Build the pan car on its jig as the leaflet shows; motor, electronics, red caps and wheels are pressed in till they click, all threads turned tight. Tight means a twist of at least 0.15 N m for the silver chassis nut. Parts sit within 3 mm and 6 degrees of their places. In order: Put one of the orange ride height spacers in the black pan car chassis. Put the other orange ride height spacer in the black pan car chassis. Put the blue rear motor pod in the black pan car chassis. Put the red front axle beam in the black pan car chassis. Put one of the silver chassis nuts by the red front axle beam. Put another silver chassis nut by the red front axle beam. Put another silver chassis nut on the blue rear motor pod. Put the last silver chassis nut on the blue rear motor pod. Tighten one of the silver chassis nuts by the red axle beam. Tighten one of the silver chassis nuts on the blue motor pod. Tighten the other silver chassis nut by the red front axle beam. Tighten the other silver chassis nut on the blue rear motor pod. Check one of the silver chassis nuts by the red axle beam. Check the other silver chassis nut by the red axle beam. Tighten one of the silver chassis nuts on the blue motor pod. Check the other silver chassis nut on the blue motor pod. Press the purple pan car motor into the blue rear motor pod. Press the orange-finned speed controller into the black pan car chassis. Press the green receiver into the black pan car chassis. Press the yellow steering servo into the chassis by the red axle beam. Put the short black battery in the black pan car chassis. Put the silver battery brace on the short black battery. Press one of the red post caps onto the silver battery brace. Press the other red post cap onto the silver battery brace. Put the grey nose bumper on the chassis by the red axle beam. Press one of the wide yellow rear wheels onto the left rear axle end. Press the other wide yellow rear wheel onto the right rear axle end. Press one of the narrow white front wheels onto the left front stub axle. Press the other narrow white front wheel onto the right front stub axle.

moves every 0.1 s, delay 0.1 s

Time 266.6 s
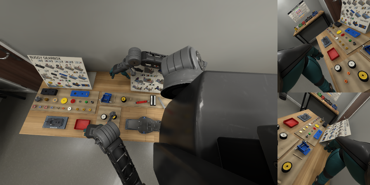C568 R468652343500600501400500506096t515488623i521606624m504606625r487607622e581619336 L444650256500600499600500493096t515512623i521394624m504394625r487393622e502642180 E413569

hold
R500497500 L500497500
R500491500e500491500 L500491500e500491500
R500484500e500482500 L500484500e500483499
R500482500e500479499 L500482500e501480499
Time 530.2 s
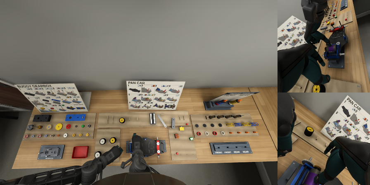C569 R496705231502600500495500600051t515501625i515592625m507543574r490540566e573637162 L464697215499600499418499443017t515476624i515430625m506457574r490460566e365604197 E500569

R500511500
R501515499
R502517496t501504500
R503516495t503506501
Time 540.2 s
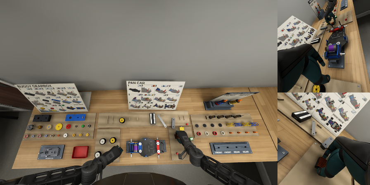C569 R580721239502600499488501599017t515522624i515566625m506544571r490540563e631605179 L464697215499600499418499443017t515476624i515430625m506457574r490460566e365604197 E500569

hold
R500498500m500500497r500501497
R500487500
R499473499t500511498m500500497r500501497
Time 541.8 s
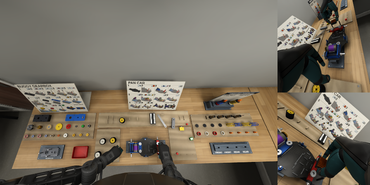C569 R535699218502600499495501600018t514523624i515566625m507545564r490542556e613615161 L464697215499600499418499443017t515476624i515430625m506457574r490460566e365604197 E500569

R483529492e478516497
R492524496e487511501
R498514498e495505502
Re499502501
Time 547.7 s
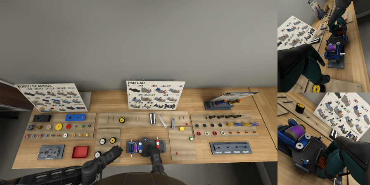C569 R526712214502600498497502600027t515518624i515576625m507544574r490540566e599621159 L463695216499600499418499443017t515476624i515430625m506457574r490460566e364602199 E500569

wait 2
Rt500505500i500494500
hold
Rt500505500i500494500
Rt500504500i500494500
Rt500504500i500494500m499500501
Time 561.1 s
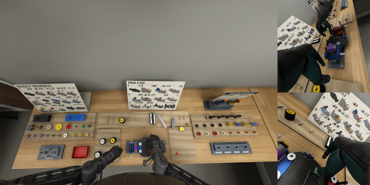C569 R526709233501600500498501600018t515524624i515570626m507544574r490540566e603629172 L463695216499600499418499443017t515476624i515430625m506457574r490460566e364602199 E500569

R500507500e499502504
R500510499
R501515499
R501518499
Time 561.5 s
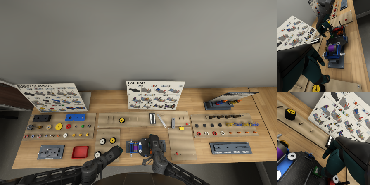C569 R526712233500600499497501600018t513524624i515570626m507544574r490540566e603631172 L464697215499600499418499443017t515476624i515430625m506457574r490460566e365604197 E500569

R502519499
Rt504501501
hold
Rt505502502
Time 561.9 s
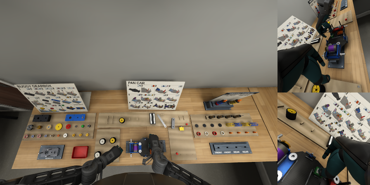C569 R525712233500600497497503600018t512524623i515570626m507544574r490540566e603631172 L464697215499600499418499443017t515476624i515430625m506457574r490460566e365604197 E500569

R503512499t506502502
R503505499
R502499499t506502502
R501494499
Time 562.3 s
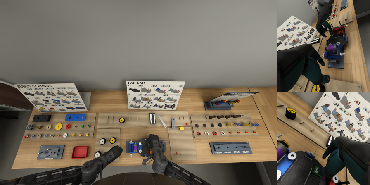C569 R525710234501600497497503600017t515525625i515570626m507544574r490540566e602629173 L463695216499600500418499443017t515476624i515430625m506457574r490460566e364602199 E500569

R500494494503500499500
R501496487503500500500t498499499
R501499485503500500500t497499499
R501500489
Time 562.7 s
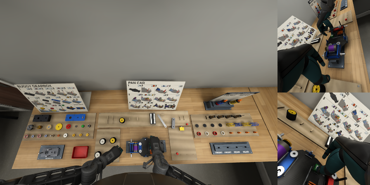C569 R526708230501600501497499600017t517525625i515570626m507544574r490540566e603628171 L463695216499600499418499443017t515476624i515430625m506457574r490460566e364602199 E500569

R500505494501500500500
R500510498t499499500
R500512500
R500510501e499504504
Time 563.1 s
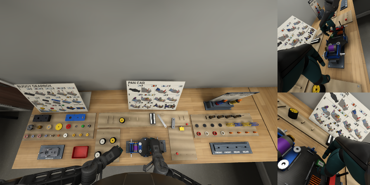C569 R527712227501600502497498600017t515525625i515570626m507544574r490540566e604629168 L464697215499600499418499443017t515476624i515430625m506457574r490460566e365603197 E500569

R500506500e500503504
hold
hold
hold
Rt500506500i500494500
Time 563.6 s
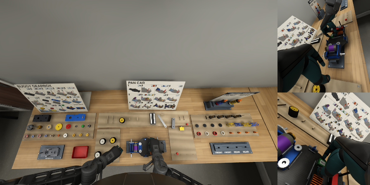C569 R526712228501600502497498600018t515524625i515570626m507544574r490540566e603628170 L463695216499600499418499443017t515476624i515430625m506457574r490460566e364602199 E500569

hold
Rt500506500i500493500
Rt500505500i501493500
Rt500500499i501493500
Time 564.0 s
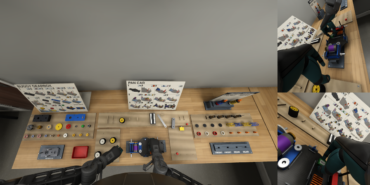C569 R526712228501600502497498600010t515529625i515564626m507544574r490540566e603628170 L463695216499600499418499443017t515476624i515430625m506457574r490460566e364602199 E500569

Rt500503499i500497499
Rt501508498i501493498m500500499r500500499
Rt501512497i502491496m500500497r500500497
hold
Ri501490497m500500497r500500497
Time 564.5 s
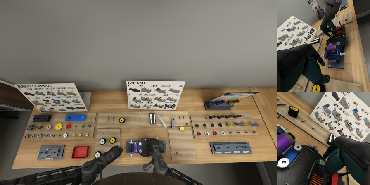C569 R526712228501600502497498600007t515530624i516561626m507544572r490540564e603628170 L463695216499600499418499443017t515476624i515430625m506457574r490460566e364602199 E500569

Rm500500497r500500497
Rm500500497
Rm500500497r500500497
hold
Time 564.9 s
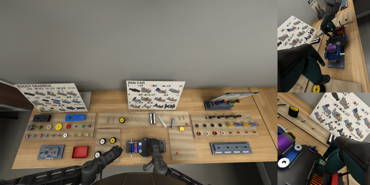C569 R526712228501600502497498600007t515531624i515561626m507544568r490540560e603628170 L463695216499600499418499443017t515476624i515430625m506457574r490460566e364602199 E500569

R500499500m500500497r500501497
R500497500
Rm500500497r500501498
hold
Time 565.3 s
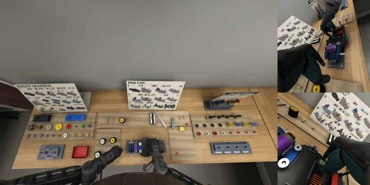C569 R526712228501600502497498600007t515531624i515561626m507544565r490541557e603628170 L463695216499600499418499443017t515476624i515430625m506457574r490460566e364602199 E500569

hold
R500500501t500506499i501495499
R500501501t500501500i500499500m500500501
Rt500498500i500502500
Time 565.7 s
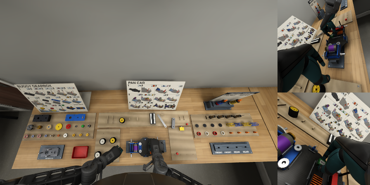C569 R526712228501600502497498600008t515530625i515561626m507544564r490542556e603628170 L463695216499600499418499443017t515476624i515430625m506457574r490460566e364602199 E500569

R500499500t500496500i499504500
R500495499t500493499i499508499m500500502r500499502
R501490498i500507499m500499505r500499505
R501486498t500499500i500504500m499500504r500499505
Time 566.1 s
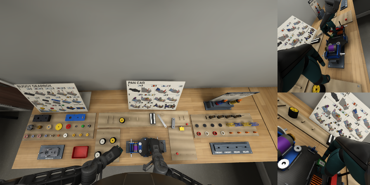C569 R526711228501600502497498600016t515524624i515567626m507544566r490541558e603627170 L463695216499600499418499443017t515476624i515430625m506457574r490460566e364602199 E500569

R500485499i500501500m499501504r500499506
R499490500i500499500m500501503r500500505
R500496500m500500502
Rm500500502
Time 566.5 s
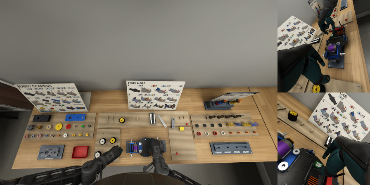C569 R526706228501600502497498600018t515525625i515570625m506544571r490540565e604626169 L463695216499600499418499443017t515476624i515430625m506457574r490460566e364602199 E500569

Rm500500502
Rm500500502
Rm500500502
R499500499
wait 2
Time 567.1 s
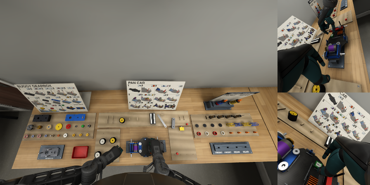C569 R526706227501600502497498600017t515525625i515569625m506544574r490541566e604626169 L463695216499600499418499443017t515476624i515430625m506457574r490460566e364602199 E500569

hold
R512494505t500494500i500505500
R525488511t500485500i500515500
R540483517
R547481520500501500500e542470521
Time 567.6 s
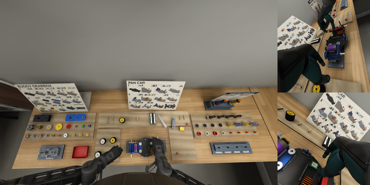C569 R530703229501600502497498600026t515519625i515575626m506544574r490541566e609623170 L463695216499600499418499443017t515476624i515430625m506457574r490460566e364602199 E500569

R553484522e545464528
R556490524499500500500
R557499524
R556507524
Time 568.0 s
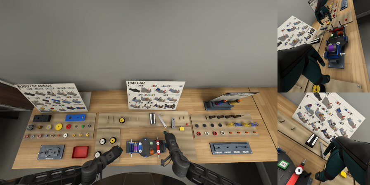C569 R550699236501600502498498600039t515510625i515584625m506544574r490541566e628610180 L464697215499600499418499443017t515476624i515430625m506457574r490460566e365604197 E500569

R554517522
R552524522499501499500
R548528520
R542528518
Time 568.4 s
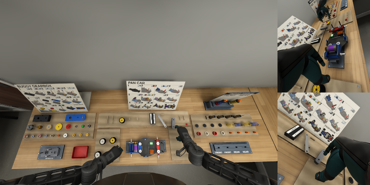C569 R574703246501600501498499600040t515510625i515584625m506544574r490541566e637598190 L464697215499600500418499443017t515476624i515430625m506457574r490460566e365604197 E500569

R533523513
R524516509
R512508505
R504503502
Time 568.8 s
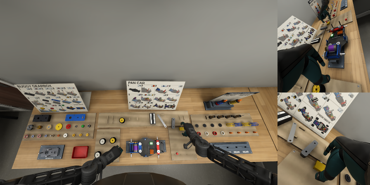C569 R591714253502600500499500600040t515510625i515584625m506544574r490541566e638598192 L464697215499600499418499443017t515476624i515430625m506457574r490460566e365604197 E500569

hold
hold
R499507499t500505500i500495500
R499515499e495512498
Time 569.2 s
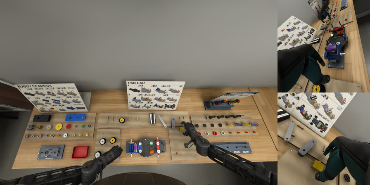C569 R592714254502600500499500600040t515510625i515584625m506544574r490541566e637598192 L464697215499600499418499443017t515476624i515430625m506457574r490460566e365604197 E500569

R499517499t500505500i500495500e494514497
R500513501t500504500i500495500
R500508500t500503500i500495500
Rt500503500i500495500
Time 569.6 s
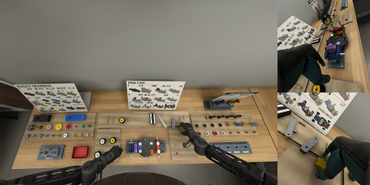C569 R592718255502600500499500600031t515515625i515578625m506544574r490541566e634601191 L463695216499600499418499443017t515476624i515430625m506457574r490460566e364602199 E500569

Rt500504500i500495500
Rt500505500i500495500
Rt500505500i500495500
Rt500505500i500494500
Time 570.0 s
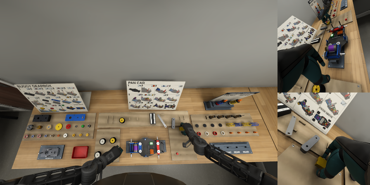C569 R592719255502600500499500600024t515519625i515572626m506544574r490541566e634602191 L463695216499600499418499443017t515476624i515430625m506457574r490460566e364602199 E500569

Rt500505500i500494500
Rt500506500i500494500
Rt500506500i500494500
Rt500504499i500497499
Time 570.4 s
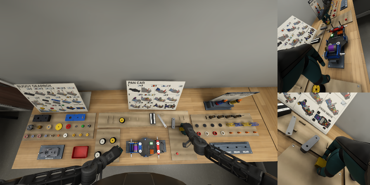C569 R592719254502600500499500600017t515523625i515566626m506544574r490541566e634602191 L463695216499600499418499443017t515476624i515430625m506457574r490460566e364602199 E500569

Rt500508498i501493498m500500499r500500499
Rt501512497i502489497m500500497r500500497
Rt501513497i502488497
Rt501514497i502487496m500500497r500500497
